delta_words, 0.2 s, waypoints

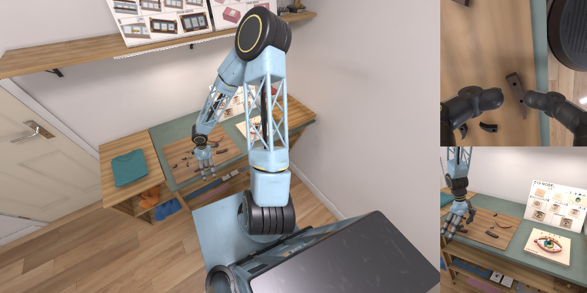R -103 837 491, 0 100 0, 31 0 -95, 22, tips 0 -24 158, 30 124 157, 0 21 161, -30 125 157. Camera 903, 0 81 59, 100 0 0

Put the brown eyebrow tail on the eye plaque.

R left 27 down 4 near 22 ccw 14 open 1t500500500i500500501m500499500r500500500
